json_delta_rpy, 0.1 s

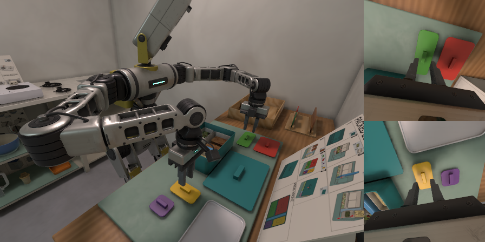R 411 -213 78, 0 0 -100, -2 -100 0, 30. L 474 234 78, 0 1 -100, 100 -2 -1, 30. Base. Camera 607 -533 449, -51 74 -44, 81 58 4

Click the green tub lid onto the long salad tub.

{"left": {"position": {"x": -0.2, "y": -0.4, "z": -6.0}}}
